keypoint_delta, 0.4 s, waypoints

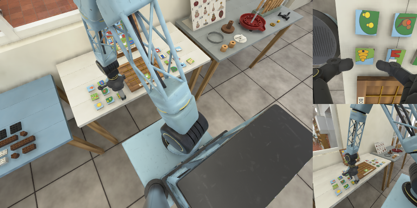R -245 765 482, -3 100 4, -53 -5 85, 47, tips 0 -36 158, 30 124 157, 0 34 160, -30 125 157. Camera 803, 0 89 46, 100 0 0

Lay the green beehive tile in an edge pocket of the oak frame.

R500520500502500496498499503t500500500i500500500m500500500r500499500
